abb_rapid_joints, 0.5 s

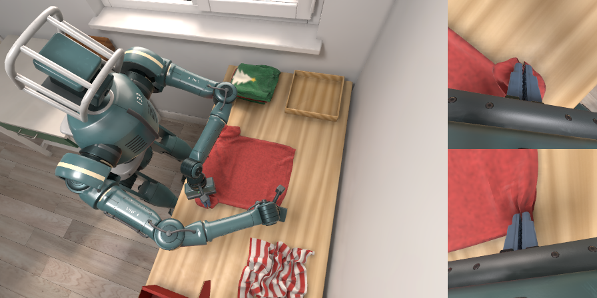R joints 77 17 -91 50 -83 68 -60, 603 -93 23, 2 28 -96, 100 0 2, 3. L joints 73 3 -98 101 -123 68 43, 350 -141 38, 19 -33 -92, -87 -49 0, 3. Torso joints 358. Base. Camera 627 -311 1045, -25 37 -89, 94 29 -14
T_ROB_R: MoveAbsJ [77.2,16.9,-91.4,50.3,-82.7,68.4,-59.7], vmax, fine, tool0;
T_ROB_R: g_MoveTo 2.6;
T_ROB_L: MoveAbsJ [73.4,2.7,-97.9,101.3,-123.4,68.3,43.2], vmax, fine, tool0;
T_ROB_L: g_MoveTo 3.1;
Set_torso [358.5];
Set_base [0.0,0.0,0.0];

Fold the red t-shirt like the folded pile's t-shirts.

T_ROB_R: MoveAbsJ [81.0,14.6,-95.1,54.4,-87.9,69.3,-50.3], vmax, fine, tool0;
T_ROB_R: g_MoveTo 1.3;
T_ROB_L: MoveAbsJ [76.4,9.7,-94.7,109.8,-120.5,69.7,43.0], vmax, fine, tool0;
T_ROB_L: g_MoveTo 1.2;
Set_base [-0.1,-0.1,0.0];
